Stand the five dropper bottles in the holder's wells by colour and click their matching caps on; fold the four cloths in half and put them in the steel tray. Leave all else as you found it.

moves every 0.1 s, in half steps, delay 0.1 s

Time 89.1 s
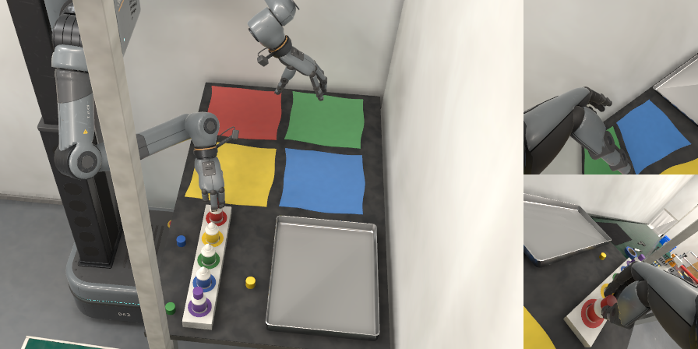C547 R474844544500600500518500402016t516530623i525562625m506564624r486543556e393782522 L532784593500600501400500508096t517513622i529394623m506393625r482393621e481729681

hold
hold
hold
hold
R500504500
hold
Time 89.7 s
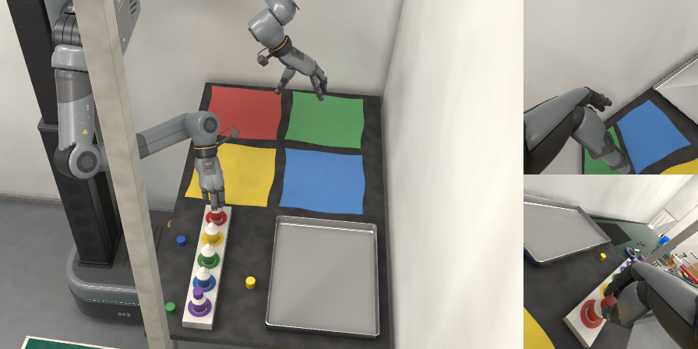C547 R474844543500600500518500402016t516530623i525562625m506564624r486543556e393782522 L532784593500600501400500508096t517513622i529394623m506393625r482393621e481729681

R499504502
hold
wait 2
R500500500t502513497i499493498m500494498
Rt500499500i500499500m500499500
Ri500501500m500501500
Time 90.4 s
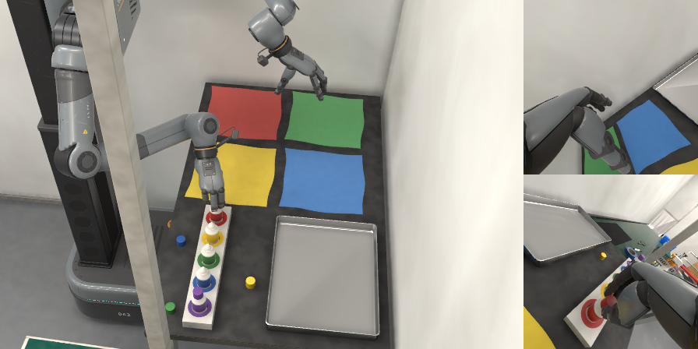C547 R474844544500600500518500402017t516529623i525562625m506564624r486543556e393782522 L532784593500600501400500508096t517513622i529394623m506393625r482393621e481729681

Rt500499500i500502500m500502500
Rt500499500i500502500m500503500
Rt500498500i500503500m500503500
Rt500492500i501511499m500509500r500499504
Rt501492500i501509499r500498506
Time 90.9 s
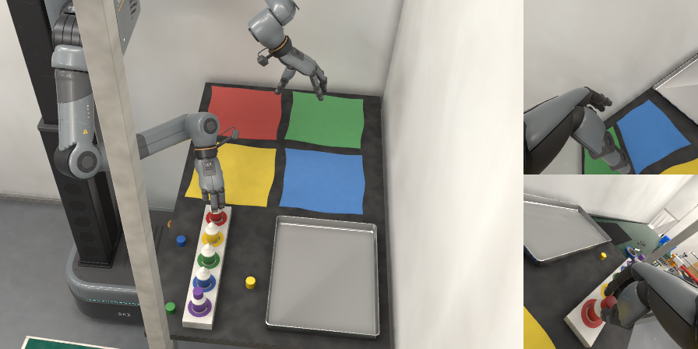C547 R474844544500600500518500402023t516526623i525565625m506567624r486543556e393782522 L532784593500600501400500508096t517513622i529394623m506393625r482393621e481729681

Rt501495500m500504500r500497507
Ri500501500r500499506
Rr500500504
hold
hold
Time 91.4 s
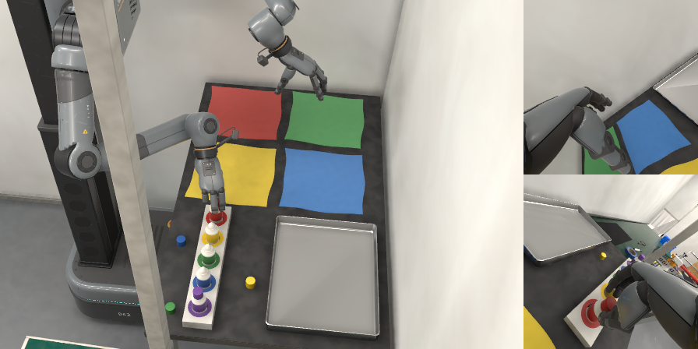C547 R474844544500600500518500402036t517520623i526573624m506573624r487540566e393782522 L532784593500600501400500508096t517513622i529394623m506393625r482393621e481729681

R500492500r500500501
R500482500
R497470500
R492460497
R475464483500502500500
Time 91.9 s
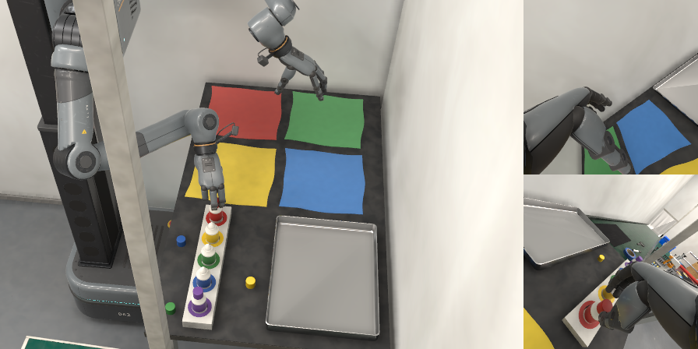C547 R474838543500600500519500402036t517520623i526573624m506573624r487540567e392781521 L532784593500600501400500508096t517513622i529394623m506393625r482393621e481729681

R458474469500504500500e460474473
R442488457500506500500e447464470
R435496450500508500500e436460472
R430500450500508500500e433456475
R433504452499506502500
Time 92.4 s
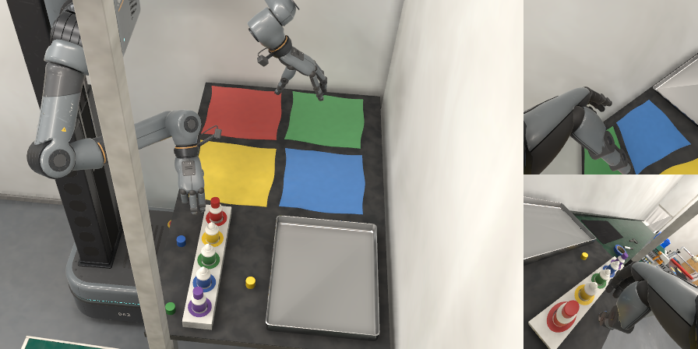C547 R458835532500600501513501401036t517520623i526573624m506573624r487540567e377771514 L532784593500600501400500508096t517513622i529394623m506393625r482393621e481729681

R447526460499504502500
R463548473500504500500
R481562485
R495566496e507516511
R500560500e514518511
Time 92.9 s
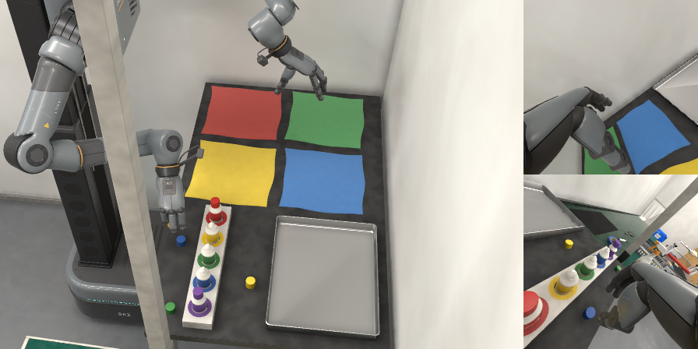C547 R449848525500600501510501400036t517520623i526573624m506573624r487540567e370769514 L532784593500600501400500508096t517513622i529394623m506393625r482393621e481729681

R500550500e511518512
R499542502e508516512
R500532500e508512509
R500522500e506508505
R500514500
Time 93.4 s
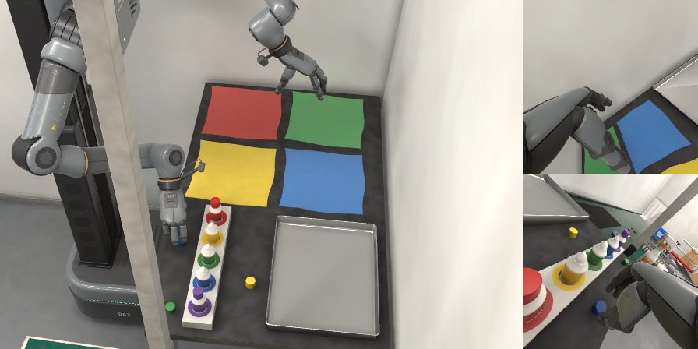C547 R449858526500600500510500400036t517520623i526573624m506573624r487540567e372772517 L532784593500600501400500508096t517513622i529394623m506393625r482393621e481729681

R500508500
hold
hold
hold
R500506503
R502514504
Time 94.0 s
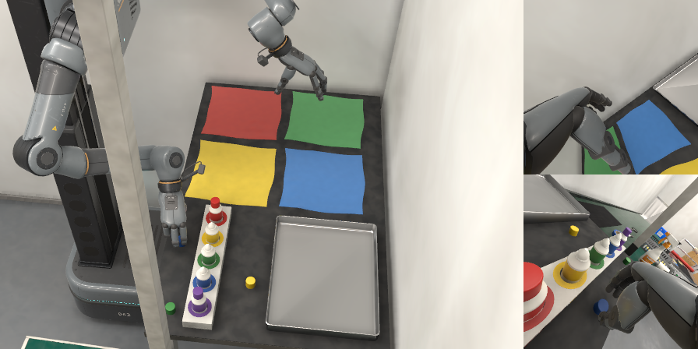C547 R449860526500600500510500400036t517520623i526573624m506573624r487540567e373773517 L532784593500600501400500508096t517513622i529394623m506393625r482393621e481729681

R502520504
R503524502
R502520501
R500514500
hold
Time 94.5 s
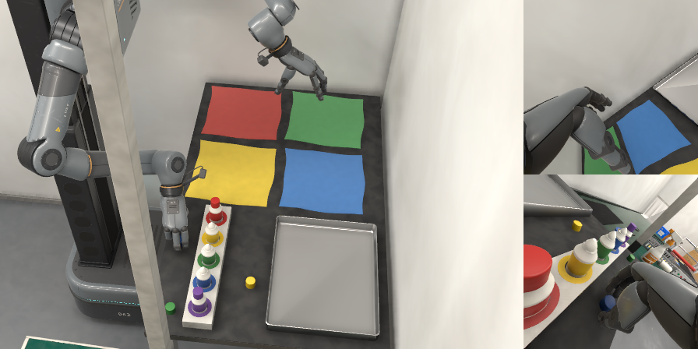C547 R450865526500600500510500400036t517520623i526573624m506573624r487540567e374775519 L532784593500600501400500508096t517513622i529394623m506393625r482393621e481729681

hold
hold
Rt500504500i500496500m500496500
hold
Ri500496500m500496500
Rt500503500i500496500m500496500
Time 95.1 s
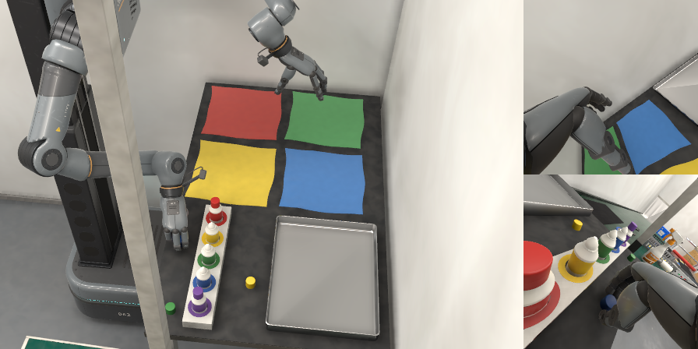C547 R450865526500600500510500400029t517523623i526569624m506569624r487540567e374775519 L532784593500600501400500508096t517513622i529394623m506393625r482393621e481729681

Rt500503500i500496500m500496500
Ri500496500m500496500
Rt500503500i500496500m500496500
Rt500503500i500496500m500496500
Rt500499500i500496500m500496500
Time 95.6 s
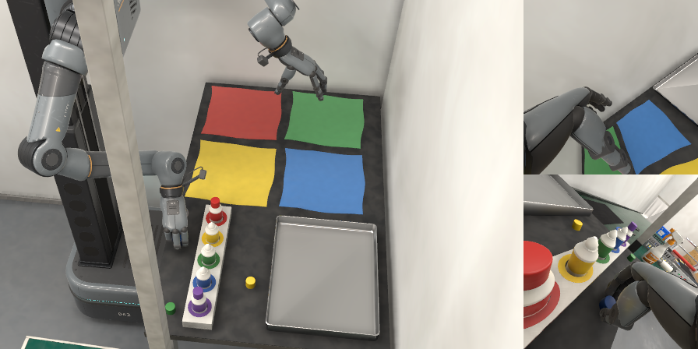C547 R450865526500600500510500400021t517526623i525564624m506564624r487540567e374775519 L532784593500600501400500508096t517513622i529394623m506393625r482393621e481729681

Ri500498500m500501500
Rt501510498i500497499m500496498r500500499
Rt502522494i499493497m500493496r500500497
Rm500491496
Rt501517495r500500497
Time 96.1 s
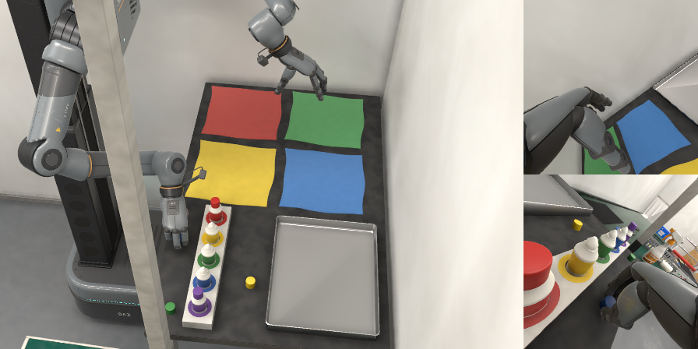C547 R450865526500600500510500400017t517529623i525562624m506563624r487540565e374775519 L532784593500600501400500508096t517513622i529394623m506393625r482393621e481729681

Ri499491498m500491497r500500497
Rt502517495r500500497
Rm500490497r500500497
Rt502518495i499491497m500490496r500500497
Rt502519494
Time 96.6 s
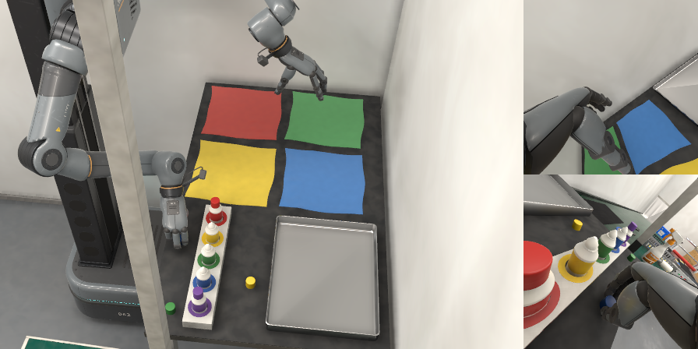C547 R450865526500600500510500400016t517529623i525562625m506563624r487540560e374775519 L532784593500600501400500508096t517513622i529394623m506393625r482393621e481729681

R500496500t502520494i499490497r500501498
R500486500i499490496m500489495r500501498
R499472502t502521493
R497460500r500501499
R498444499t503522493e491478483
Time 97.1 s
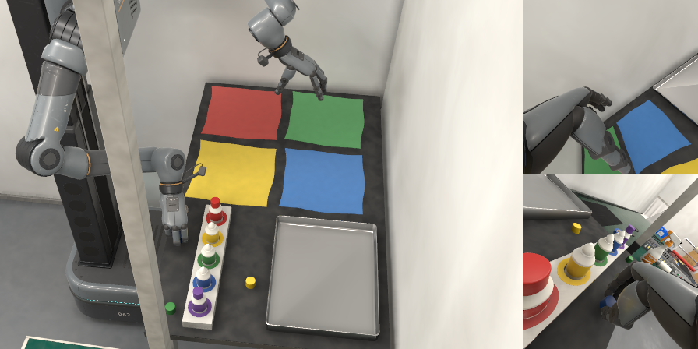C547 R449861526500600501510501401016t517529623i525561624m506562624r487541557e373774518 L532784593500600501400500508096t517513622i529394623m506393625r482393621e481729681

R500430500t503522492r500501499e492472478
R500420500t503524492i499489496m500488495e488472480
R500412500t503524491e487472482
R504418488i499488496e492472481
R517436465e502472478
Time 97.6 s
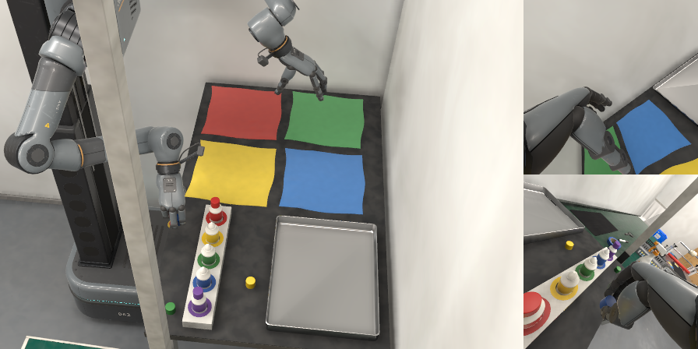C547 R450838525500600501510501400016t517530623i525561624m506562624r486542556e369765512 L532784593500600501400500508096t517513622i529394623m506393625r482393621e481729681

R529460444e509474479
R539482426e515480481
R542496418e519484482
R540500417498500499500e521488486
R540500422e523490487
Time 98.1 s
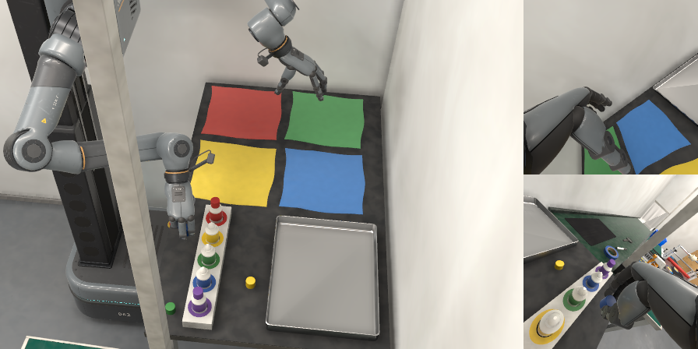C547 R460833505500600501510501400016t517530623i525562624m506563624r486542556e373760507 L532784593500600501400500508096t517513622i529394623m506393625r482393621e481729681

R536498426e523492487
R531498435e522492489
R528500446
R520510459
R510522477
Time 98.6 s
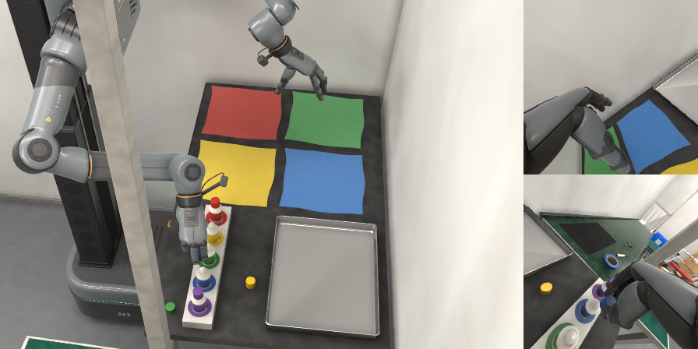C547 R468834489500600500510500400016t517530623i525562624m506563624r486542556e378759504 L532784593500600501400500508096t517513622i529394623m506393625r482393621e481729681

R503526492
R501520498
R499512502
hold
hold
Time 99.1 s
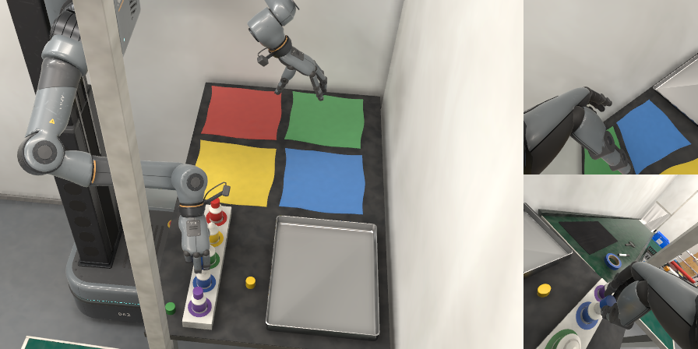C547 R468838488500600500510500400016t517530623i525562624m506563624r486542556e380761505 L532784593500600501400500508096t517513622i529394623m506393625r482393621e481729681

R500500500
hold
R500502500
R502504501
R502506501
R500510500
R500512500
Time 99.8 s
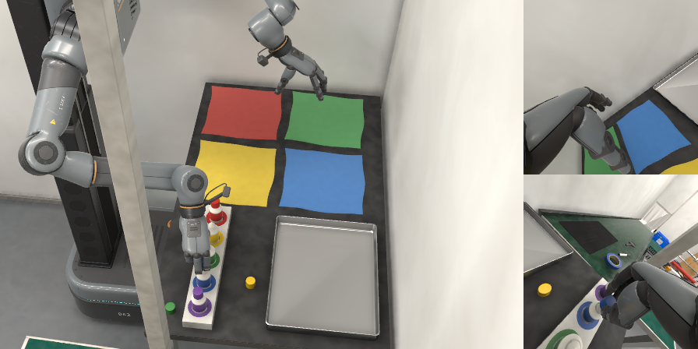C547 R468840488500600500510500400016t517530623i525562624m506563624r486542556e380762506 L532784593500600501400500508096t517513622i529394623m506393625r482393621e481729681

R500510500
R500510500
R500510500
R500508500
R500506500
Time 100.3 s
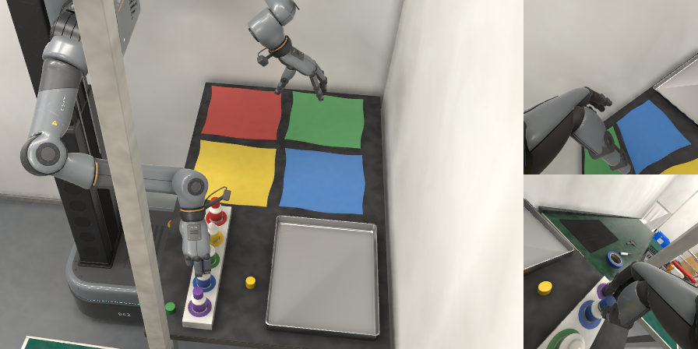C547 R468843488500600500510500400016t517530623i525562624m506563624r486542556e381763507 L532784593500600501400500508096t517513622i529394623m506393625r482393621e481729681

R500506500
R500506500
R500506500
R499504502
R499504502
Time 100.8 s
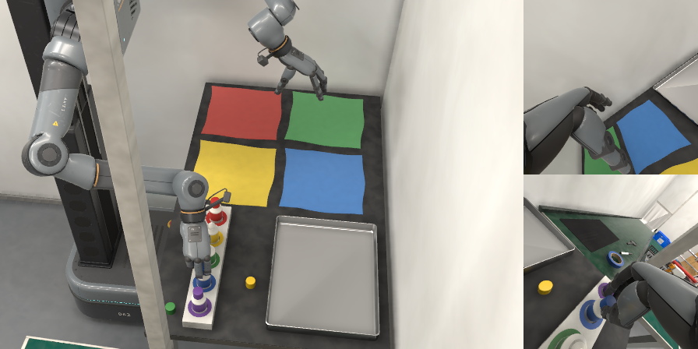C547 R469844488500600500510500400016t517530623i525562624m506563624r486542556e381764507 L532784593500600501400500508096t517513622i529394623m506393625r482393621e481729681

R500506500
R500508500
R500500500
hold
hold
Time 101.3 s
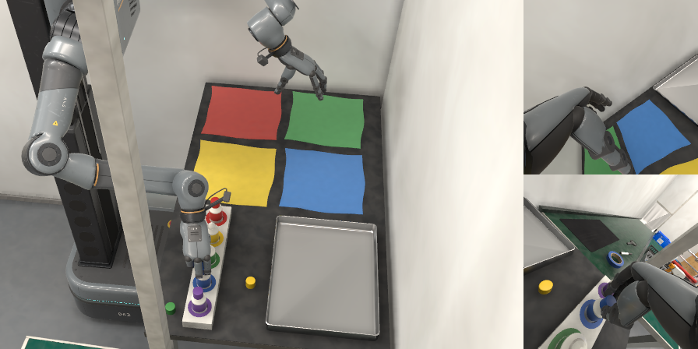C547 R469844488500600500510500400016t517530623i525562624m506563624r486542556e381764507 L532784593500600501400500508096t517513622i529394623m506393625r482393621e481729681

hold
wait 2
R500502500
R500506500
R500512500
R497516500
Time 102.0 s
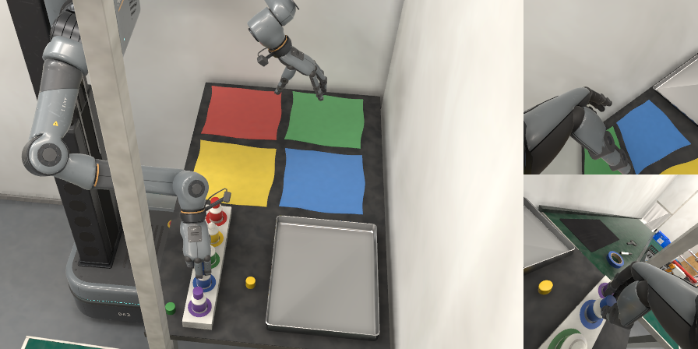C547 R469844488501600500510500400015t517530623i525562624m506562624r486542556e381764507 L532784593500600501400500508096t517513622i529394623m506393625r482393621e481729681

R497518500
R498520499502502501500
R498522499
hold
R497522500502500501500
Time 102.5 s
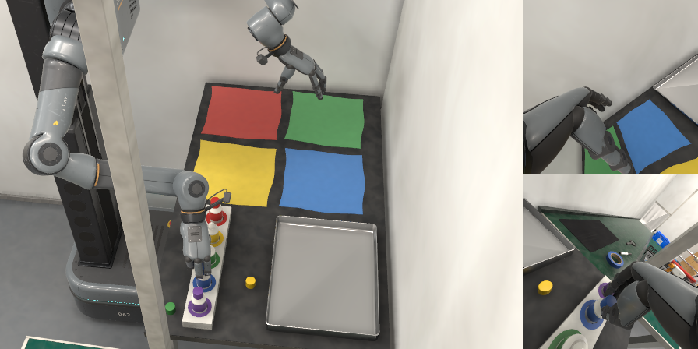C547 R469844488501600499509499400015t517530622i525561624m506562624r486542556e381765508 L531784594500600500400500508096t517513622i529394623m506393625r482393621e481729681

hold
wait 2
R498526499
R498528499
R497530500
R497530500
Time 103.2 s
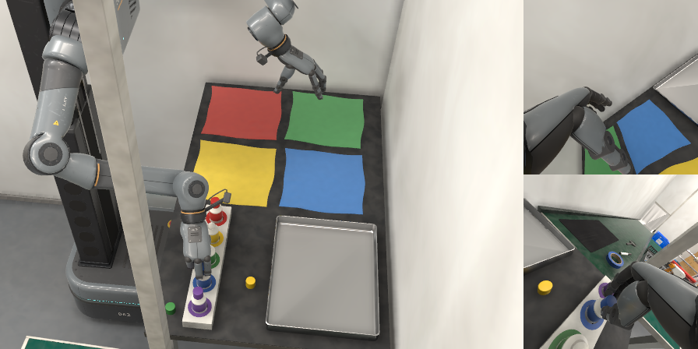C547 R469845488501600498509498400015t517530622i525561624m506562623r486542556e382765508 L531784594500600500400500508096t517513622i529394623m506393625r482393621e481729681

R497532500
hold
R497532500
R498534499
hold
R497534500
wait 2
R501512498502500501500
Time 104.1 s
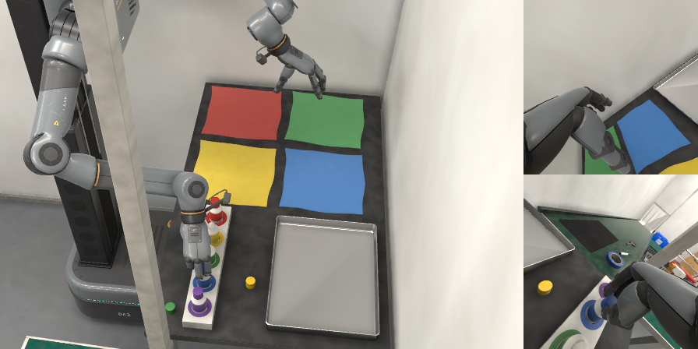C547 R469845488501600498509498400015t516529622i525560624m506562623r486542556e382766508 L531784594500600500400500508096t517513622i529394623m506393625r482393621e481729681

R498516499503500502500
R498516499
R496508502
R497502500
R500498500
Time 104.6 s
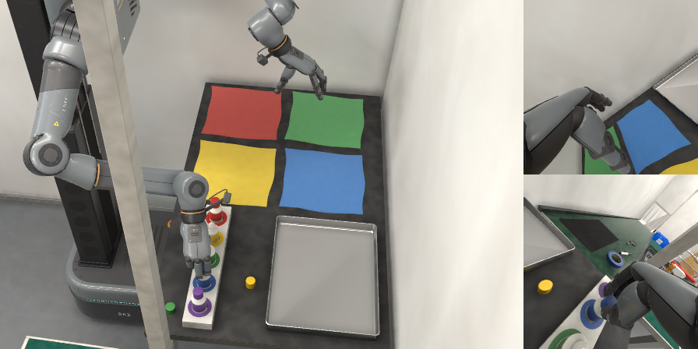C547 R469845488500600499510499400015t517529622i525561624m506562623r486542556e381765508 L532784593500600501400500507096t517513622i529394623m506393625r482393621e481729681

R500496500
R499494502
hold
hold
hold
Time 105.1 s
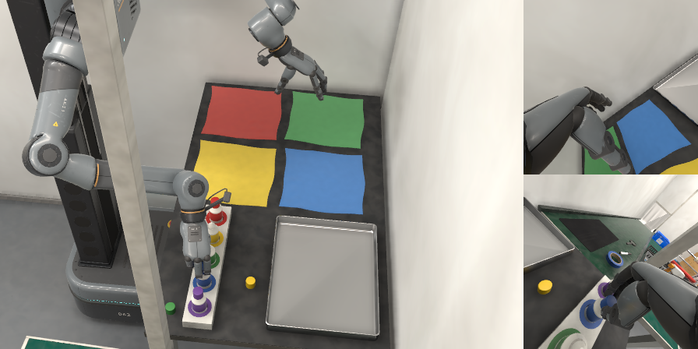C547 R468844488500600499509499400015t517529622i525561624m506562624r486542556e381765508 L532784593500600501400500508096t517513622i529394623m506393625r482393621e481729681

hold
R500502500
R500502500
R500502500
R500502500
hold
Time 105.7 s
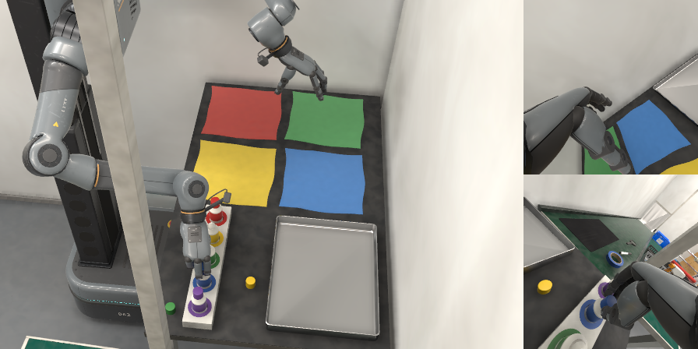C547 R469845488500600499509499400015t517529622i525561624m506562624r486542556e381765508 L532784593500600501400500508096t517513622i529394623m506393625r482393621e481729681

hold
Rt502518494i499492497m500491496
Rt501506499i500497499m500497499
Rt500499500i500501500m500501500
Rt500499500i500501500m500501500
Rt500499500i500502500m500502500
Rt500498500i500502500m500502500
Rt500495500i501507500m500507500r500499502
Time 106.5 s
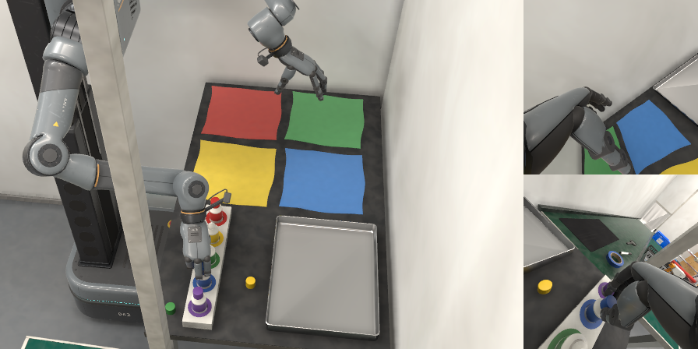C547 R469845488500600499509499400021t517527623i525563624m506565624r486542556e381765508 L532784593500600501400500508096t517513622i529394623m506393625r482393621e481729681

Rt500492500i501510500m500509500r500499505
Ri501508500m500507500r500499505
Rt500497500r500499505
Rt500500501r500499505
Rr500499505
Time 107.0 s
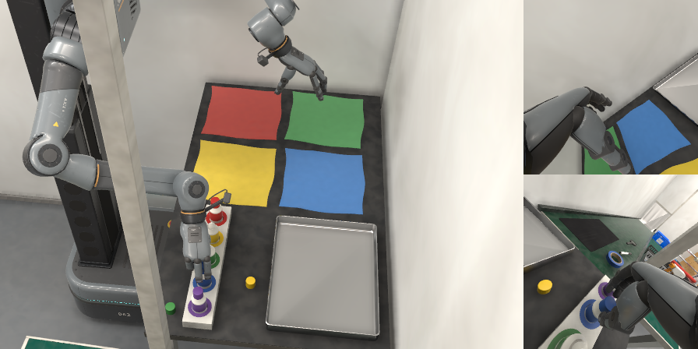C547 R469845488500600499509499400037t517519623i526573624m506573624r487541563e381765508 L532784593500600501400500508096t517513622i529394623m506393625r482393621e481729681

hold
hold
R499492502
R499480502
R497464500
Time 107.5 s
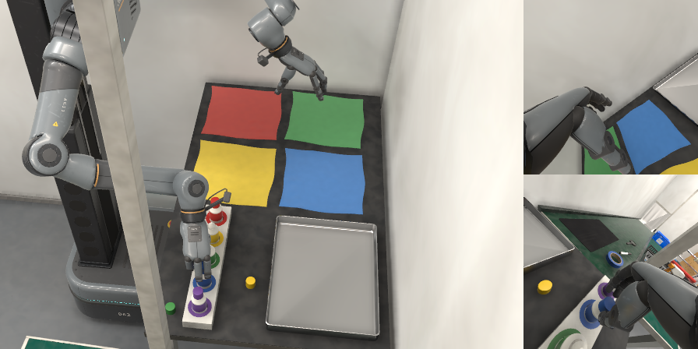C547 R468843488500600499509499400036t517520624i526573624m506573624r487540566e380764507 L532784593500600501400500508096t517513622i529394623m506393625r482393621e481729681

R492456497
R473464479502504501500e476468486
R450478460502508501500e463462488
R436488449500512500500e454462494
R431498445500512500500
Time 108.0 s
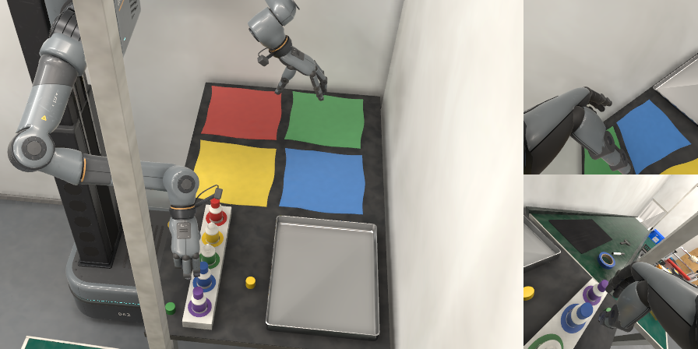C547 R461835482500600500505500400036t517520624i526573624m506573624r487540566e375758505 L532784593500600501400500508096t517513622i529394623m506393625r482393621e481729681

R434516448500510500500
R444532455500510500500
R467554474
R491568493
R500568500e520534511
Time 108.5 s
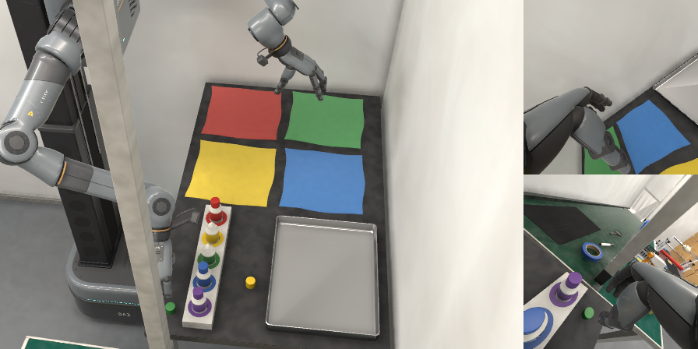C547 R447846471500600500497500400036t517520624i526573624m506573624r487540566e367757508 L532784593500600501400500508096t517513622i529394623m506393625r482393621e481729681

R502560501e519528508
R500548500500500500500
R500536500
R499526502
R500516503
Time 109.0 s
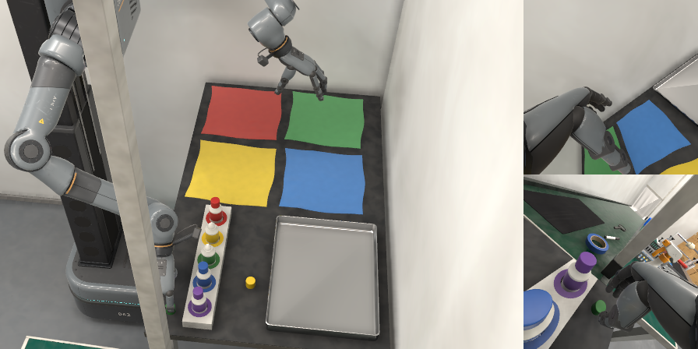C547 R447858471500600500497500400036t517520624i526573624m506573624r487540566e371764510 L532784593500600501400500508096t517513622i529394623m506393625r482393621e481729681

R500508500
hold
hold
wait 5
R500506503
R503514502
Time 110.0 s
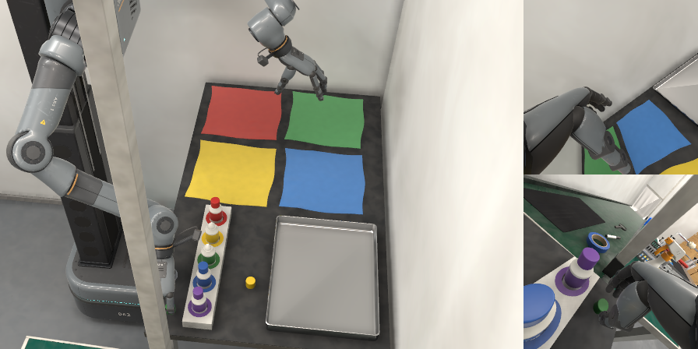C547 R447859471500600500497500400036t517520624i526573624m506573624r487540566e371765511 L532784593500600501400500508096t517513622i529394623m506393625r482393621e481729681

R503522502
R502524501
R500520500
R500514500
hold
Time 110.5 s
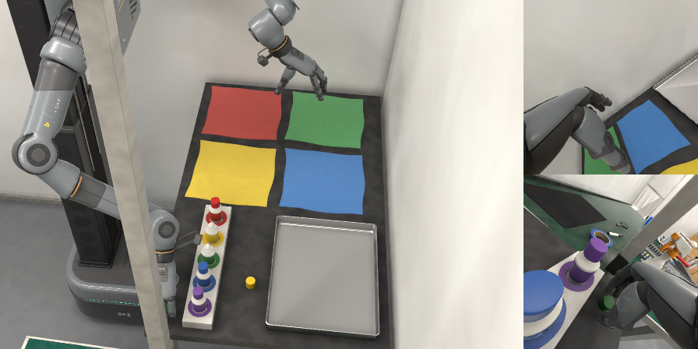C547 R447865471500600500497500400036t517520624i526573624m506573624r487540566e373768512 L532784593500600501400500508096t517513622i529394623m506393625r482393621e481729681

hold
R500500500
hold
Rt500504500i500499501m500498501
Rt500506500i500496501m500496501
Rm500496500
Rt500505500i499494500m500494500
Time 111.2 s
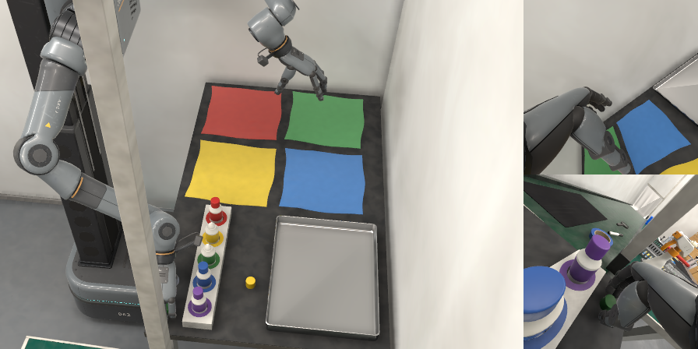C547 R447865471500600500497500400032t517523624i526572625m506572625r487540566e374768512 L532784593500600501400500508096t517513622i529394623m506393625r482393621e481729681

Rt500505500i499493500m500494500
Ri499493500m500495500
Rt500505500i499493500m500494500
Rt500505499i500496499m500497499
Rt502516495i499492497m500494497r500500498
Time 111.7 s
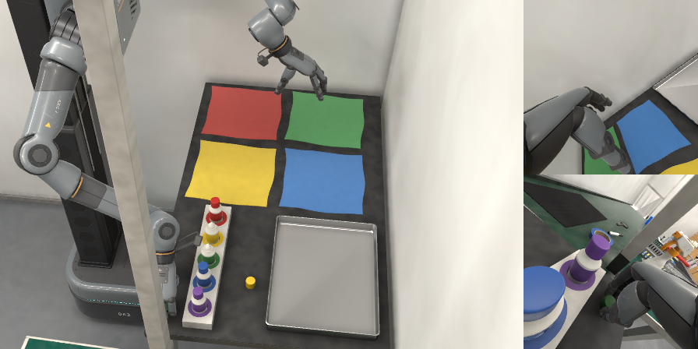C547 R447865471500600500497500400019t517528624i525564626m506564625r487540566e373768512 L532784593500600501400500508096t517513622i529394623m506393625r482393621e481729681

Rt503526491i499488495m500490495r500500497
Rt503528489i499486495m500488494
Ri499485495m500487495r500500497
Rr500500497
Rm500486494
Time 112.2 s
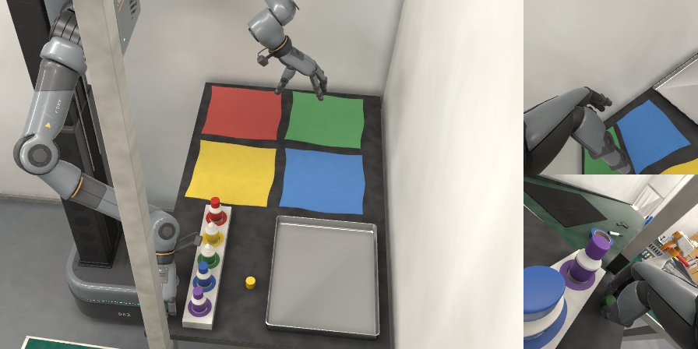C547 R447865471500600500497500400016t516531623i525563625m506564625r487540563e373768512 L532784593500600501400500508096t517513622i529394623m506393625r482393621e481729681

Rr500500497
hold
R500490500
R499480502r500501498
R499466502
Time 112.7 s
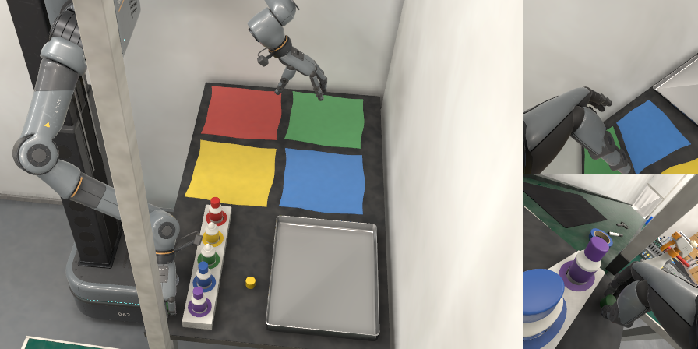C547 R447863472500600500497500400016t516531623i525563625m506564625r487540559e373767512 L532784593500600501400500508096t517513622i529394623m506393625r482393621e481729681

R500452500e487470484
R500436500t504526490r500501499e483460479
R500424500e481456479
R500416500e479454481
R502414504e481452482
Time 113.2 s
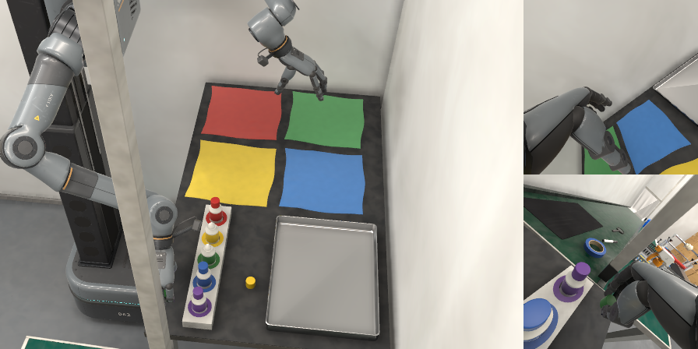C547 R447845471500600500497500400016t517531623i525563625m506564625r487542557e367756507 L532784593500600501400500508096t517513622i529394623m506393625r482393621e481729681

R513426523500498500500
R526444541500496500500
R538470558502494501500
R545490572500492500500
R549500577500492500500e538528500
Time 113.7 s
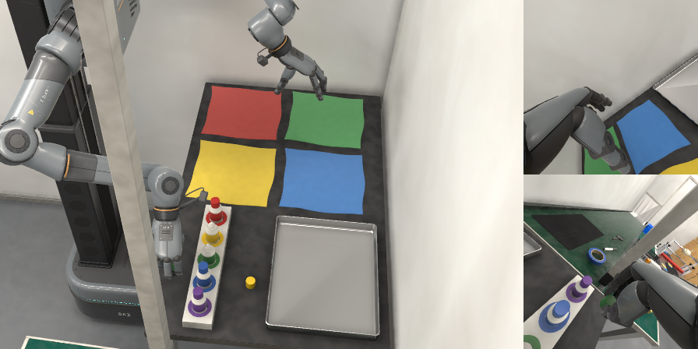C547 R455833484500600500502500400016t517531623i525563625m506564625r487542557e368755506 L532784593500600501400500508096t517513622i529394623m506393625r482393621e481729681

R549500577500492500500
R545500572500494500500
R542500566500494500500
R535502556500494500500
R529506546500494500500
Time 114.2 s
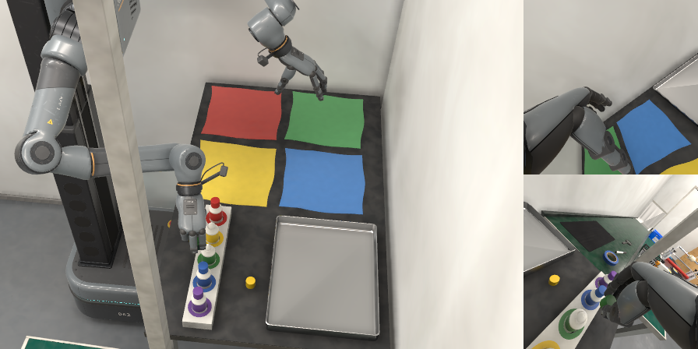C547 R467833503500600500508500400016t517531623i525563625m506564625r487542557e379764508 L532784593500600501400500508096t517513622i529394623m506393625r482393621e481729681

R518516529e522516505
R507526513
R503524502503500500500
R500518500
R500508500500500500500
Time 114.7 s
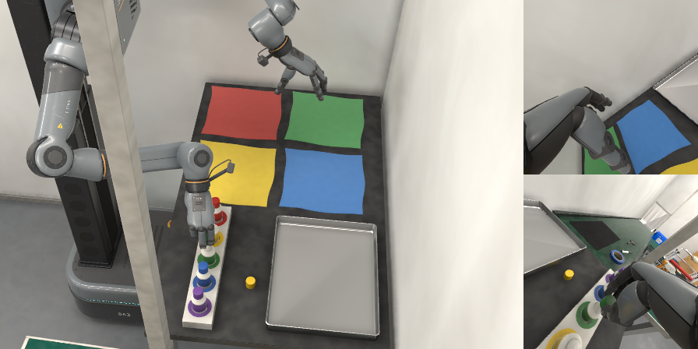C547 R470838507500600501510501400016t517531623i525563625m506564625r487542557e383767509 L532784593500600501400500508096t517513622i529394623m506393625r482393621e481729681

hold
hold
hold
R500502500
R502506501
R502508501
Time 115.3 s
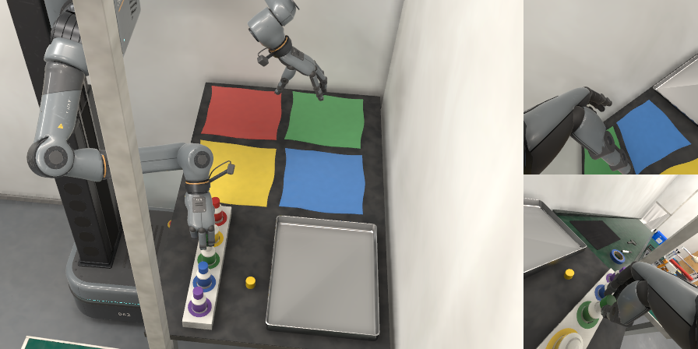C547 R470839507500600500510500400016t517531623i525563625m506564625r487542557e383768509 L532784593500600501400500508096t517513622i529394623m506393625r482393621e481729681

R500510500
R500512500
R500510500
R500510500
R500510500
